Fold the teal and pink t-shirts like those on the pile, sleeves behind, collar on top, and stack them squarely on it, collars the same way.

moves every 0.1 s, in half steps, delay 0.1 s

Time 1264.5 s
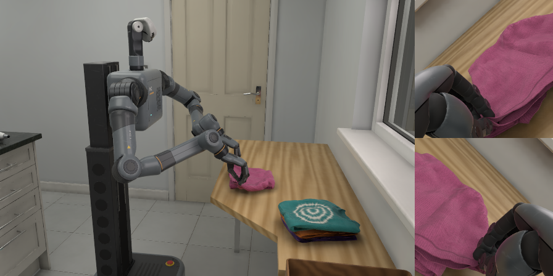C515 R532635599508600500600492502000t516551618i524555624m506558624r487552621e427606554 L532633660508600498404509525000t517455620i524443624m506444624r487449621e478573753

R502484498500494500500 L502484502500496500500
R504478497500494500500 L504478501500496500500
R504474497500494500500 L506474501500496500500
R508470497500492500500 L510470500502496500500e514484498
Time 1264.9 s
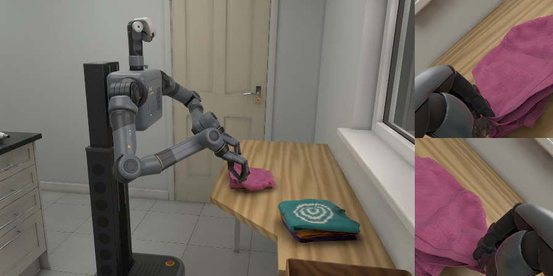C515 R533632598508600500600492505000t516551618i524555624m506558624r487552621e428605553 L532630660508600498403509523000t517455620i524443624m506444624r487449621e478572753

R510466496500492498500 L514468500500496500500
R511466496502494498500 L516466499500496500500
R511464496500494500500 L518464501500496500500
R515462495 L520462501
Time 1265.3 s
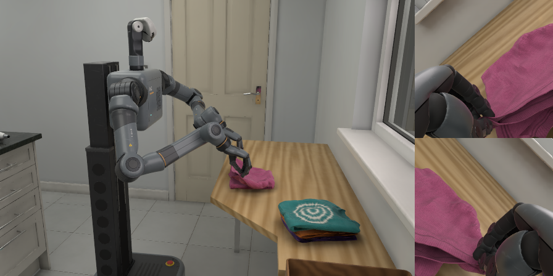C515 R535625598509600501599491511000t516551618i524555624m506558624r487552621e431603551 L535623660509600498402509520000t517455620i524443624m506444624r487449621e481569753

R518462497500498500500 L522464500500498500500
R520464497 L526464500
R522464496500500502500 L530466499
R524466496500502502500 L534466496502502502500
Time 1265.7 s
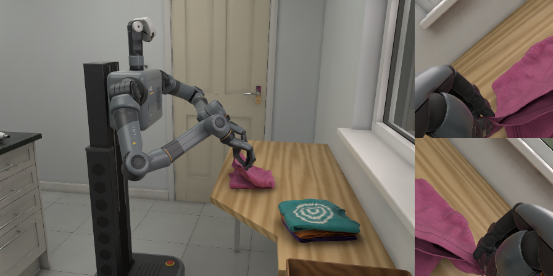C515 R539617597509600501599491513000t516551618i524555623m506558624r487552621e437601550 L540615660508600498402509518000t517455620i524443624m506444624r487449621e483566752

R526468498500504502500 L536468496502504502500
R526472496500504502500 L536470496500504502500
R526474498500504502500 L534474498500504502500e515480493
R524476498500506502500 L532478497500506502500e515480493
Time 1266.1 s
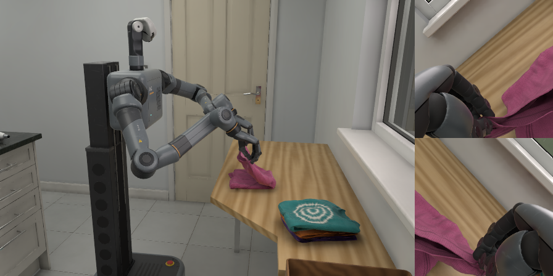C515 R544610596507600501599493511000t516551618i524555623m506558624r487552621e445599550 L547608660507600499402507521000t517455620i524443624m506444624r487449621e487563751

R522480498 L530480497500506502500e513484494
R520484499498504502500 L526484498500504500500
R516486499498504502500 L522488496500504500500
L512494498
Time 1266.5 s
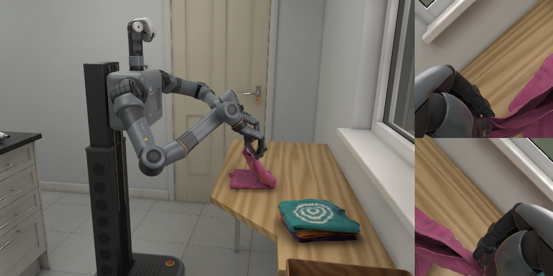C515 R549605596506600501600494507000t516551618i524555623m506558624r487552621e452597552 L554603659506600499403506524000t517455620i524443624m506444624r487449621e490559749

R502498500
hold
hold
hold
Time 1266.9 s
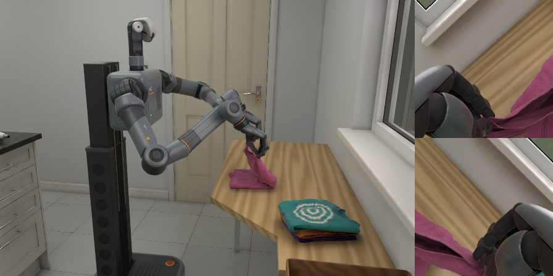C515 R550604596505600500600495506000t516551618i524555623m506558624r487552621e454596552 L556602659505600499403505525000t517455620i524443624m506444624r487449621e490559749

hold
B501500500
B509500500
B521500500
L506502499 B535500500
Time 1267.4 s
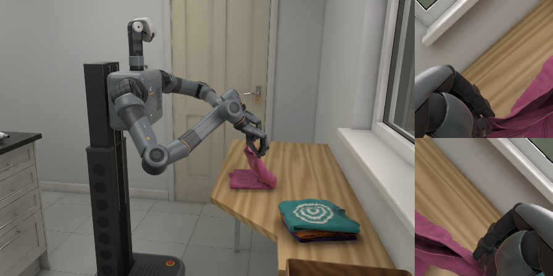C515 R551604596506600500600494506000t516551618i524555623m506558624r487552621e455596552 L556602659506600499403506525000t517455620i524443624m506444624r487449621e492559748

B546500499
B555500499
B559500499
B559500500
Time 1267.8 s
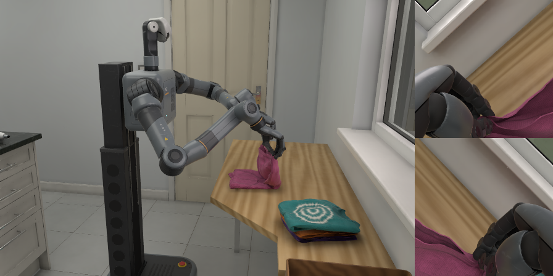C515 R570604593505600500600495506000t516551618i524555623m506558624r487552621e473596549 L576602656505600499403506525000t517455620i524443624m506444624r487449621e511559746

B555500500
B547500499
B537500499
B525500500
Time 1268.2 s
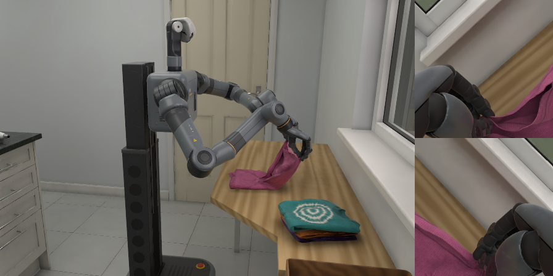C515 R595605589505600500600495506000t516551618i524555623m506558624r487552621e497596546 L600603652505600499403505526000t517455620i524443624m506444624r487449621e535559742

B511500500
hold
hold
B501500500
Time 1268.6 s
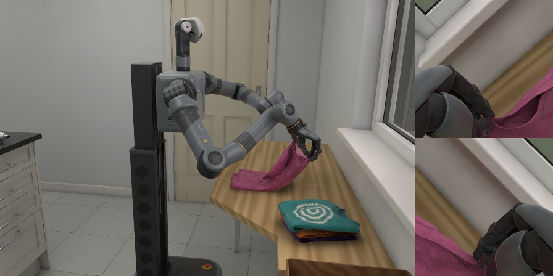C515 R601605588505600500600495506000t516551618i524555623m506558624r487552621e504596545 L607603651505600499404505526000t517455620i524443624m506444624r487449621e541559741

hold
hold
hold
hold
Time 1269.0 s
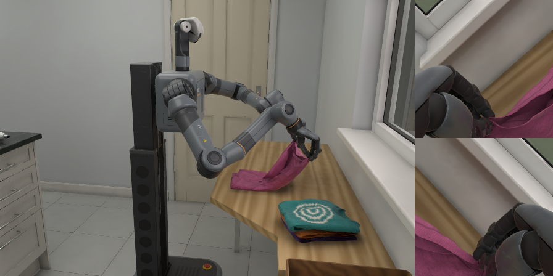C515 R601605588505600500600495506000t516551618i524555623m506558624r487552621e504596545 L607603651505600499404505526000t517455620i524443624m506444624r487449621e542559741

hold
hold
hold
hold
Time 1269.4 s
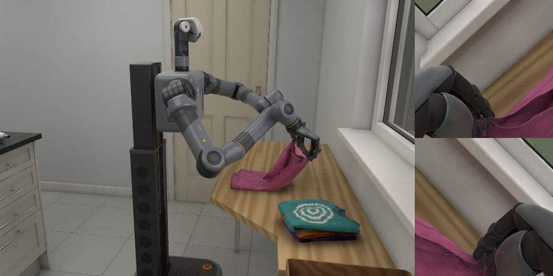C515 R601604588505600500600495506000t516551618i524555623m506558624r487552621e504596545 L606602651505600499404506526000t517455620i524443624m506444624r487449621e542559741

hold
hold
hold
hold
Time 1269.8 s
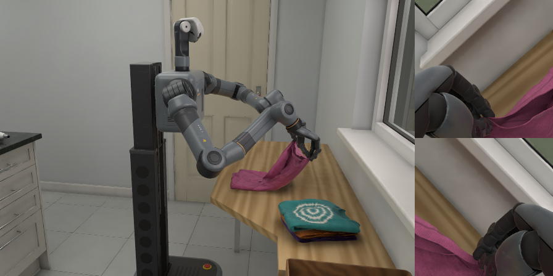C515 R601604588505600500600495506000t516551618i524555623m506558624r487552621e504596545 L606602651505600499404505526000t517455620i524443624m506444624r487449621e542559741

R508506499 L508506499
R514512498500498502500 L516514499500500502500
R520518499501498504500 L520520499501500504500
R526522498 L524524498
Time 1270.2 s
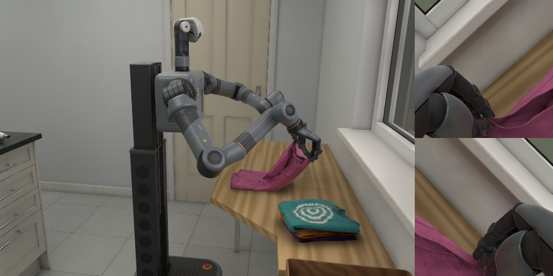C515 R602606588505600500600495506000t516551618i524555623m506558624r487552621e505596545 L608604651505600499403505526000t517455620i524443624m506444624r487449621e542559740

R528528497499500504500 L528526499501502504500
R528530495499500504500 L530530499501502504500
R530532495501498504500 L532534498501500504500
R528538497501498506500 L532538498501502506500
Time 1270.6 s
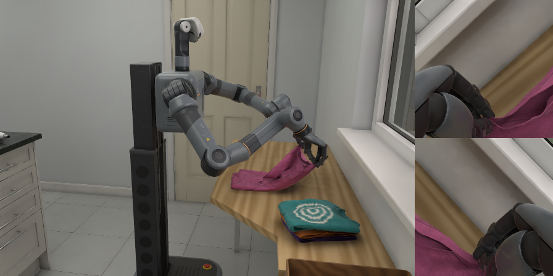C515 R608611587501600500600499507000t516551618i524555623m506558624r487552621e508595547 L614609651501600500404501527000t517455620i524443624m506444624r487449621e544562737

R528540497499500506500 L532540497503502506500
R526540498499502506500 L532542497503502506500
R524542498499502508500 L530544497501502508500
R522544500499502508500 L528544497501504508500
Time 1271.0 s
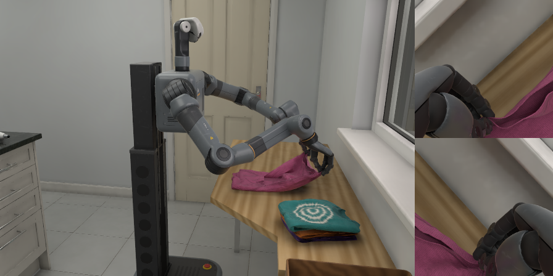C515 R614620587496600500600504507000t516551618i524555623m506558624r487552621e512594550 L621618651496600501404496528000t517454620i524443624m506444624r487449621e547565732

R520544501499504508500 L526544498503504508500
R518542499499504508500 L524542498503502508500
R514542500499502508500 L520540499503502508500
R514538498499502506500 L516538499503502506500e510504476
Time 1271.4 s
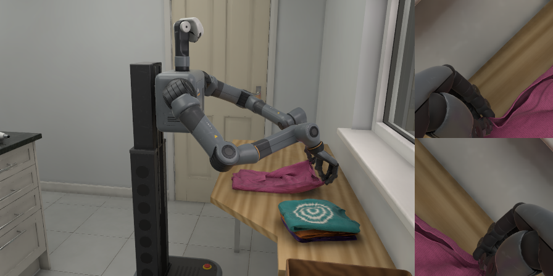C515 R618630587489599500599511505000t516551617i524555623m506558624r487552621e516593554 L627628650490599503405489530000t517454620i524443624m506444624r487449621e550567725

R512534498501502504500 L514534498501500504500
R510530500501500504500 L512530498501500504500
R508524501 L506526499
R506520499498500502500 L504520501502500502500
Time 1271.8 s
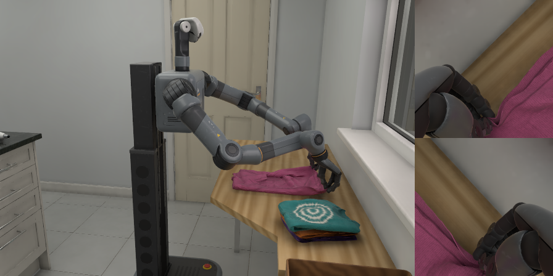C515 R621638586484599500599516504000t516551617i524555623m506558624r487552621e519593557 L630636650485599505406484531000t517454620i524443624m506444624r487449621e552569720

R502512500 L502512502
hold
hold
hold
L500500500
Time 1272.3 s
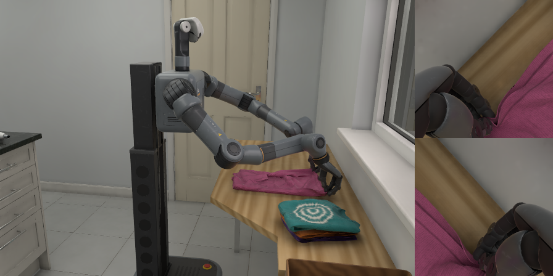C515 R622641586483599499599517504000t516551617i524555623m506558624r487552621e520592559 L630639650484599506406483530000t517454620i524443624m506444624r487449621e552570718

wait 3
Rt505518490i499482492m500489495r500501500 Lt505475486i498520490m500511494r500499500
Rt503505498i499491496m500494497r500503500 Lt503488495i499512495m500506497r500496500
Rt501489505i500501500m500499500r499506500 Lt501505502i500502499m500499499r499493500
Rt500483506i500504501m500501500r499506500 Lt500511503i500498500m500497500r499492500
Rt500481506 Lt500513504i500498500
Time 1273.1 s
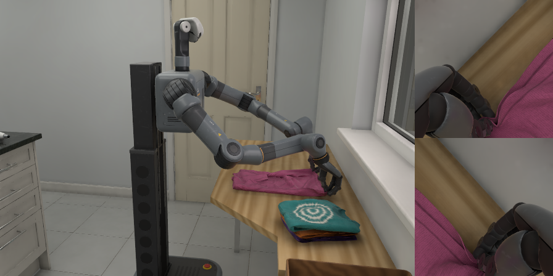C515 R622641586483599499599517504000t517548619i524557624m506558625r487556621e520592558 L630639650484599506406483530000t517456621i524443625m506443624r487445621e552570718

Lt500511503i500497500
Rt500492501i500505500m500504500r500505500 Lt500508501i500495500m500495500r500495500
Rt500497500m500504500 Lt500504500
Lt500501499
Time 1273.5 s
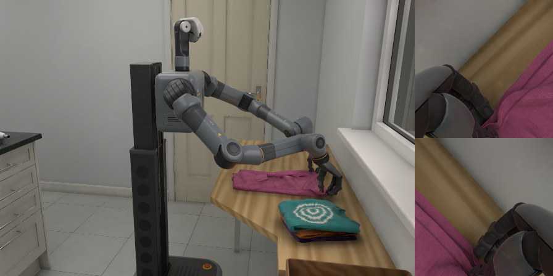C515 R622641586483599499599517504013t517531624i525561625m506561624r486561621e520592558 L630639650484599506406483530013t517469624i525439624m506439624r486439621e552570718

hold
Rt500497500i500503500m500503500r500503500 Lt500503500i500497500m500497500r500497500
Rm500503500r500503500 Lt500503500i500497500
hold
hold
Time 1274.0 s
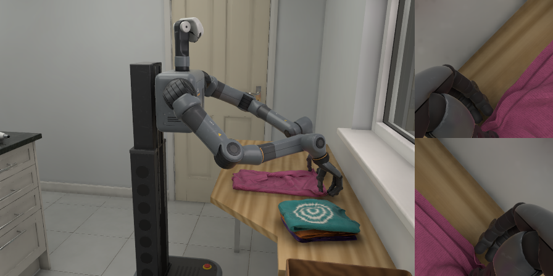C515 R622641586483599499599517504021t517528624i525565625m506566624r486566621e520592558 L630639650484599506406483530021t517472623i525435624m506434624r486434621e552570718

Rt500499500i500501500m500501500r500501500 L500498500t500501500i500499500r500499500
R502498502 L502496500
R504496501t500499500i500501500m500501500r500501500 L504494497i500499500m500499500r500499500
R504494499t500499500i500501500 L504494497
R502492500502500500500t500498500i500501500m500501500r500501500 L504494499498500500500t500501500i500499500m500498500r500499500
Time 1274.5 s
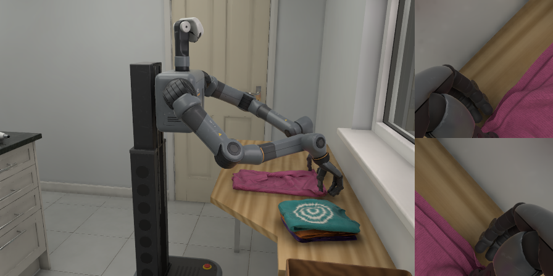C515 R622640587483599499599517504022t517528624i525566625m506566624r486567621e521592559 L631638650484599506406483530022t517473623i525434624m506434624r486433621e552570718

R502492500i500501500 L504492499
R502490500i500501500m500501500r500501500 L502490500t500502500i500498500r500499500
R504490499t500499500i500501500m500501500 L502490500i500499500r500499500
R502488500t500499500i500501500m500501500r500501500 L502490500i500499500m500499500r500499500
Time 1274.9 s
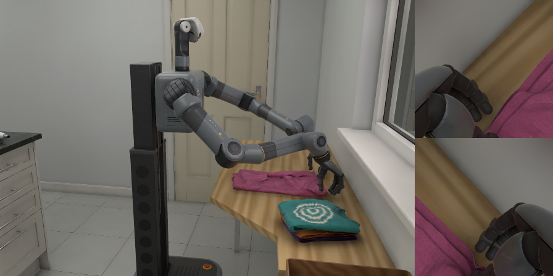C515 R623639587483599500599517504025t517526624i525567625m506567625r486568621e521592559 L632637650484599505406483530025t517474623i525433624m506432624r486432621e553569718

R500488500i500501500m500501500 L502488500r500499500
R500486500t500499500i500501500m500501500r500501500 L500486500t500501500i500499500r500499500
R500484500 L498486500
R498482500t500499500i500501500m500501500r500501500 L498482500m500499500r500499500
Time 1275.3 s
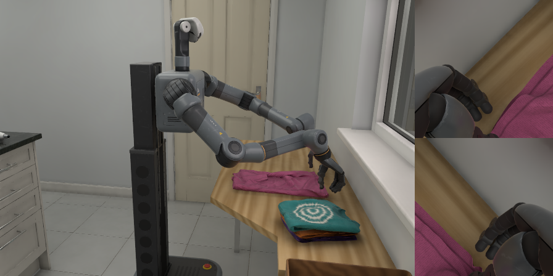C515 R623636587484599500599516504027t517525624i525568625m506569625r485569621e522591558 L632634650484599505406483531027t517475623i525432624m506431624r485431621e553568718

R496478499 L496478501
R492474499500500498500 L492472503499500496500
R488472500501500496500 L489470504499500494500
R484470501501500494500t500499500r500501500 L487470504497500494500t500501500i500499500
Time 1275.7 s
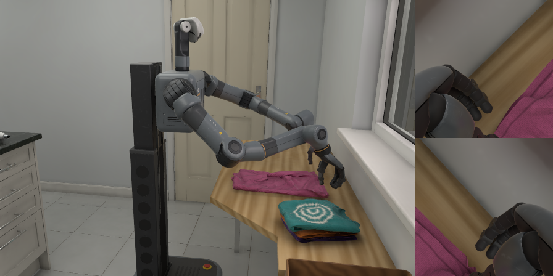C515 R622631586484599500599516504028t516524624i526569625m506569625r485569621e521591557 L631629650485599504406485530028t517475623i526431624m506430624r485430621e553567720

R484468499501500492500 L485468505497500494500
R482470499499500492500 L483470507497500494500
R478474500499500494500 L479474508497500494500e491486528
R476482500501500494500 L477482508499500494500
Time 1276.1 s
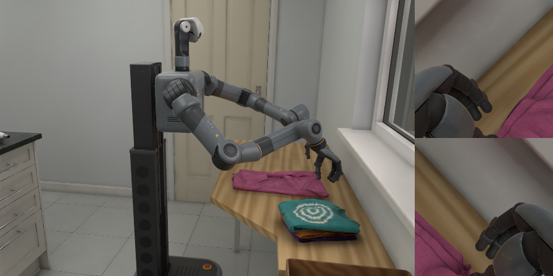C515 R619625586490599500599510504029t516524624i526569625m506569625r485570621e517592554 L628623651490599502405490531029t516476623i526430624m506430624r485430621e550565726

R476490500501500494500 L477490508499500494500
R473496499501498494500 L475496508497502494500
R471498499499496494500e470508479 L475498510497504494500
R467500498499492496500 L471500511497508496500
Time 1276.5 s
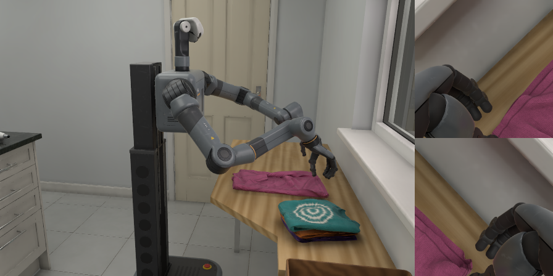C515 R614622586495600501600505504029t516524624i526569625m506569625r485570621e511595551 L623620653495600501405495531029t516476623i526430624m506430624r485430621e547564732

R463500498501490496500 L468500512497510496500
R459500499501486496500 L464500514497514496500
R455500500501484496500 L460498515497516494500
R451500498501480496500 L458498515497518494500
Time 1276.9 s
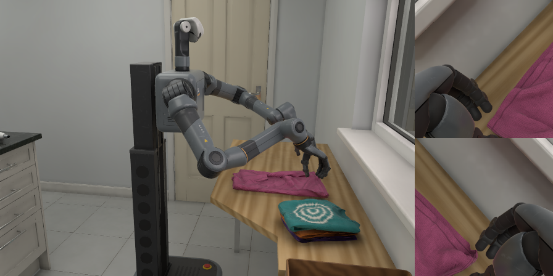C515 R606622586499600500599501512029t516524624i526569625m506569625r485570621e504597546 L616620655499600500408499539029t516476623i526430624m506430624r485430621e542563739

R447500499501478494500 L456500518497522496500
R445502499501476496500 L454500518497524496500
R445502497501474496500 L452498518497526496500
R443500498501474496500 L451498521497526496500
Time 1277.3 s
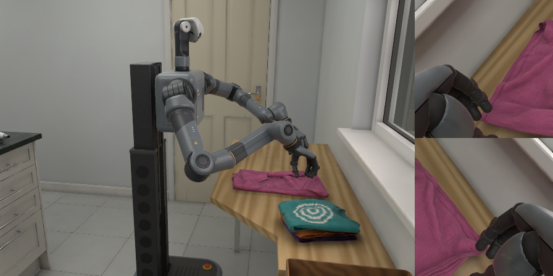C515 R595622585503600501596497528029t516524624i526569625m506570625r485570621e492598540 L607620658502600498415503553029t516476623i526430624m506430624r485430621e535560747

R440500496502472498500 L451500521495528497500
R438502496502470498500 L451500521495530497500e469458530
R440502496504470497500 L451500521497530496500e472454525
R441502498504470497500 L451500521496530499500
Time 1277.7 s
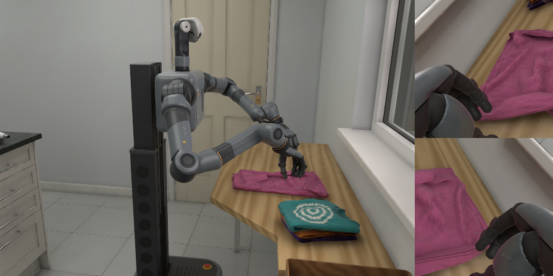C515 R582622584506600503588493548029t516524624i526569625m506570625r485570621e480595533 L596620663505600495429507570029t516476623i526430624m506430624r485430621e527553754

R441502498502470498500 L449502521496530501500
R441502498502470498500 L451500521498530498500
R443502498502470498500 L453500520498528498500
R445504497502472500500 L456500518496528499500
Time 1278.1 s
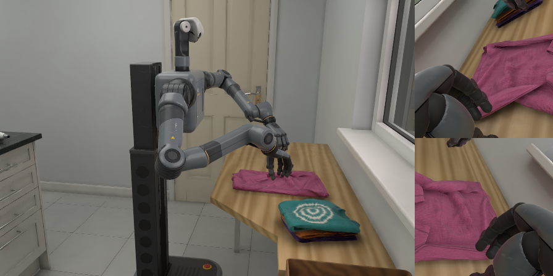C515 R569622584507600507574490566029t516524624i526569625m506570625r485570621e468589527 L585620667505600492447510584029t516476623i526430624m506430624r485430621e521543758

R447504497504472499500 L458500517496528499500
R449502497504474499500 L460500517498526498500
R451502496502476500500 L460500517500524500500
R455502498502476500500 L462500517498524500500
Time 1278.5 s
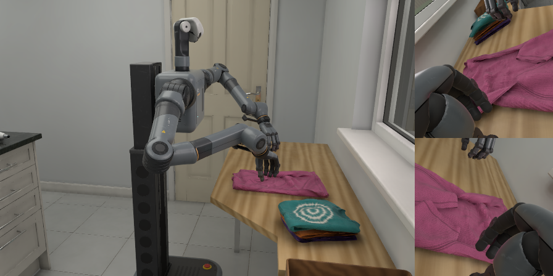C515 R557623583507599510558487580029t516524624i526569625m506570625r485570621e459583523 L575620670504599488466513593029t516476623i526430624m506430624r485430621e517534760

R459502499502478500500 L466500514498522500500
R461502499500480500500 L468500512498520500500
R465502498500482500500 L471500511498518500500
R475502498502486500500 L479500508498514500500
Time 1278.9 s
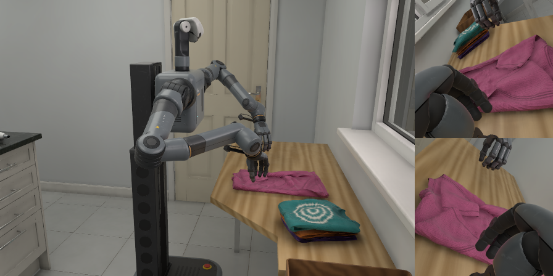C515 R547623583506599512544486589029t516524624i526569625m506570625r485570621e454578522 L567620673502599486482514597029t516476623i526430624m506430624r485430621e514531761

hold
R498500500
hold
hold
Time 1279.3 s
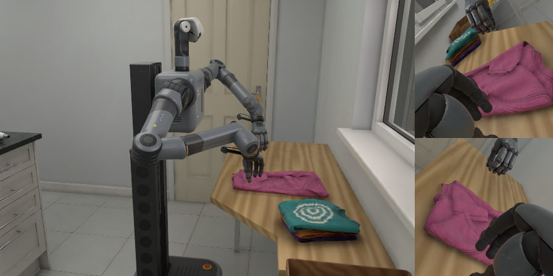C515 R544623583506599514538485591029t516524624i526569625m506570625r485570621e452577521 L564620674501599485488515598029t516476623i526430624m506430624r485430621e513530761

R500502500 L500500502
Re501498504 Le504494499
Re501492504 L500502500e508492499
Re501484504 Le510490498
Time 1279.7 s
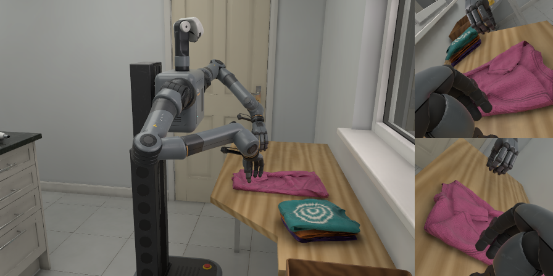C515 R544624583506599514538485591029t516524624i526569625m506570625r485570621e452577522 L564620674501599485488515598029t516476623i526430624m506430624r485430621e513530761

Re501478506 Le512488498
Re501474508 Le512486498
Re501474508 Le512486498
Re501476508 L498500500e512486498
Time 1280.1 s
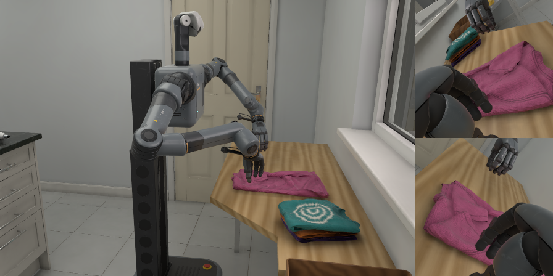C515 R544624583505599514538485591029t516524624i526569625m506570625r485570621e452572523 L564620674501599485488515598029t516476623i526430624m506430624r485430621e515527760

Re501476508 Le510486498
R500500498e501478508 Le510488496
Re501482506 L500498498e508490497
R500498500e501488504 L500498500e504492499
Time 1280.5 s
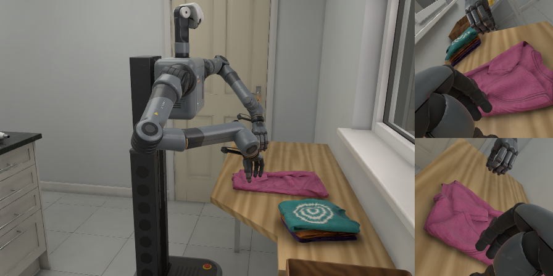C515 R544624583505599514538485591029t516524624i526569625m506570625r485570621e452567524 L564620674501599485488515598029t516476623i526430624m506430624r485430621e518524760

Re500494502
hold
hold
R502500510498502502500 L501498494
